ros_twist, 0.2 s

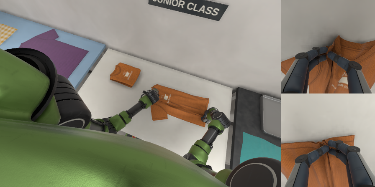R 462 -358 15, 0 1 -100, -100 -1 0, 0, tips 0 -6 141, 12 7 144, -12 7 144. L 448 63 15, -1 0 -100, 100 1 -1, 0, tips 0 7 141, 12 -10 144, -12 -9 144. Base. Camera 87 22 931, 38 16 -91, 38 -93 0

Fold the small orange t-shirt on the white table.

right_twist: {linear: {x: 0.002, y: -0.001, z: 0.000}, angular: {x: 0.00, y: 0.00, z: 0.00}}
right_gripper: {position: 0.000}
right_thumb: {thumb_x: 0.000, thumb_y: 0.000, thumb_z: 0.000}
right_index: {index_x: 0.000, index_y: 0.000, index_z: 0.000}
right_middle: {middle_x: 0.000, middle_y: 0.000, middle_z: 0.000}
left_twist: {linear: {x: 0.003, y: 0.000, z: 0.000}, angular: {x: 0.00, y: 0.00, z: 0.00}}
left_gripper: {position: 0.000}
left_thumb: {thumb_x: 0.000, thumb_y: 0.000, thumb_z: 0.000}
left_index: {index_x: 0.000, index_y: 0.006, index_z: -0.003}
left_middle: {middle_x: 0.000, middle_y: 0.000, middle_z: 0.000}
cmd_vel: {linear: {x: 0.000, y: 0.000}, angular: {z: 0.00}}
